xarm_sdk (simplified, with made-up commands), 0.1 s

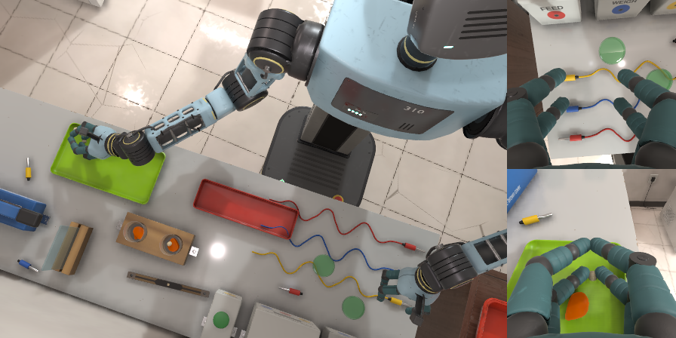R 316 -697 51, 6 -89 -46, -100 -6 -1, 0, tips 19 -8 130, 19 5 130, -19 11 131, -19 -10 130. L 439 199 146, 37 -4 -93, -9 -100 0, 53, tips 18 35 131, 19 -34 131, -19 -34 131, -19 35 131. Base. Camera 453 -163 1136, -19 -5 -98, -32 95 1
right.set_servo_cartesian([316.5, -696.8, 51.1, -179.1, -62.8, -87.3])
right.set_gripper_position(0)
right.move_thumb(18.6, -7.6, 130.3)
right.move_index(18.6, 5.4, 130.4)
right.move_middle(-18.6, 11.3, 130.8)
right.move_ring(-18.6, -9.8, 130.5)
left.set_servo_cartesian([439.0, 198.5, 146.4, 179.8, -22.0, -5.3])
left.set_gripper_position(404)
left.move_thumb(18.4, 34.8, 130.6)
left.move_index(18.6, -34.5, 131.1)
left.move_middle(-18.6, -34.3, 131.0)
left.move_ring(-18.6, 34.5, 130.9)
base.move(0.0, 0.0, 0.0)

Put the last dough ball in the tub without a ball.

right.set_servo_cartesian([316.9, -696.4, 61.6, -179.2, -62.9, -87.2])
right.set_gripper_position(2)
right.move_thumb(18.6, -5.4, 129.3)
right.move_index(18.6, 1.7, 128.7)
right.move_middle(-18.6, 6.0, 128.7)
right.move_ring(-18.6, -6.0, 128.7)
left.set_servo_cartesian([439.3, 198.4, 146.1, 179.7, -22.0, -5.2])
left.set_gripper_position(407)
left.move_thumb(18.4, 35.3, 130.7)
left.move_index(18.6, -35.4, 131.1)
left.move_middle(-18.6, -34.1, 131.0)
left.move_ring(-18.6, 35.3, 130.9)
base.move(-0.1, 0.0, 0.0)
